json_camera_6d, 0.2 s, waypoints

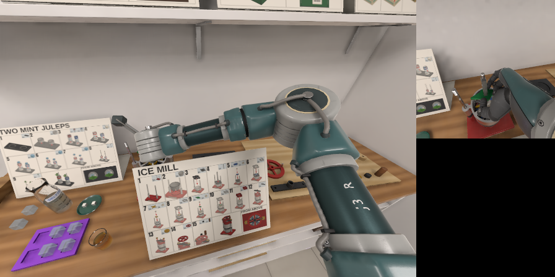R -231 44 530, -59 52 62, 27 -60 75, 15, tips 17 26 107, 17 67 109, 6 44 63, -10 43 56, -22 42 51. Base. Head 3 37. Camera 571, 0 -80 -61
{"arm": {"position": [-0.231, 0.044, 0.530], "rotation": [-0.762, -0.610, -0.216, 0.267, -0.601, 0.754], "gripper": 0.015, "thumb": [0.017, 0.026, 0.107], "index": [0.017, 0.067, 0.109], "middle": [0.006, 0.044, 0.063], "ring": [-0.010, 0.043, 0.056], "little": [-0.022, 0.042, 0.051]}, "base": [0.000, 0.000, 0.000], "head": [0.049, 0.650]}

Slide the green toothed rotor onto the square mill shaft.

{"arm": {"position": [-0.228, 0.071, 0.554], "rotation": [-0.754, -0.627, -0.198, 0.284, -0.582, 0.762], "gripper": 0.000, "thumb": [0.017, 0.029, 0.105], "index": [0.018, 0.062, 0.106], "middle": [0.006, 0.045, 0.063], "ring": [-0.010, 0.043, 0.057], "little": [-0.021, 0.042, 0.051]}, "base": [0.000, 0.000, 0.000], "head": [0.048, 0.650]}
